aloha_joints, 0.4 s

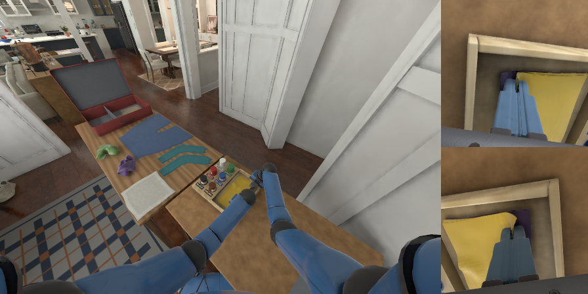R joints 7 24 65 13 -79 -145, 612 -237 37, 20 21 -96, -65 -70 -29, 2. L joints -46 24 65 -16 -90 3, 465 -101 36, 19 22 -96, 65 70 29, 2. Torso joints 725. Base. Camera 102 -20 877, 72 -2 -69, -4 -100 -1
[-0.794, 0.411, 1.137, -0.283, -1.563, 0.050, 0.02, 0.117, 0.415, 1.137, 0.231, -1.382, -2.534, 0.02, 0.725, 0.000, 0.000, 0.000]

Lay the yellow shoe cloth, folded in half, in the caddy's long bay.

[-0.807, 0.412, 1.135, -0.284, -1.565, 0.062, 0.24, 0.126, 0.405, 1.152, 0.233, -1.387, -2.543, 0.24, 0.725, 0.000, 0.000, 0.000]
